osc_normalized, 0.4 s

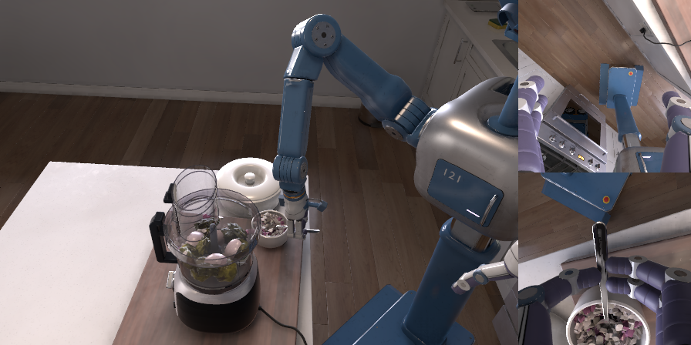R 383 -293 94, -15 12 -98, 86 50 -7, 4, tips 0 -12 130, 12 9 131, -12 8 130. L 546 225 471, 0 0 -100, 0 -100 0, 126, tips 0 75 145, 12 -74 147, -12 -74 147. Camera 1008 227 988, -51 -57 -65, -75 66 1

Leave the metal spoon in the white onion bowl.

[0.000, 0.000, 0.000, 0.000, 0.000, 0.000, -0.05, 0.000, -0.272, 0.132, 0.000, 0.246, 0.136, 0.000, 0.273, 0.118, 0.000, 0.000, 0.000, 0.000, 0.000, 0.000, -1.00, 0.000, 0.000, 0.000, 0.000, 0.000, 0.000, 0.000, 0.000, 0.000]
